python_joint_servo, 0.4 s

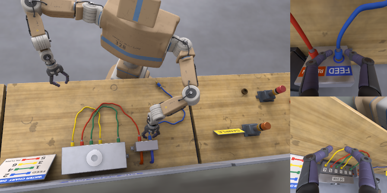R joints 118 67 -124 116 -54 6 0, 400 -333 141, 27 31 -91, -75 66 0, 31, tips 0 -24 146, 0 23 146. L joints 96 30 -114 85 -66 -14 81, 509 305 65, 32 15 -94, -43 90 0, 31, tips 0 24 146, 0 -23 146. Torso joints 557. Base. Camera 748 148 1426, -34 3 -94, -32 94 14
right.servo_j([2.063, 1.168, -2.165, 2.021, -0.934, 0.105, 0.008])
right.gripper.move(0.031)
right.move_thumb(0.000, -0.024, 0.146)
right.move_index(0.000, 0.023, 0.146)
left.servo_j([1.671, 0.522, -1.981, 1.490, -1.153, -0.249, 1.409])
left.gripper.move(0.031)
left.move_thumb(0.000, 0.024, 0.146)
left.move_index(0.000, -0.023, 0.146)
torso.move(0.557)
base.move(0.000, 0.000, 0.000)

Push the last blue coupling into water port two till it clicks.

right.servo_j([2.064, 1.169, -2.164, 2.022, -0.935, 0.105, 0.009])
left.servo_j([1.749, 0.540, -1.983, 1.616, -1.215, -0.231, 1.510])
left.move_thumb(0.000, 0.024, 0.145)
left.move_index(0.000, -0.024, 0.146)
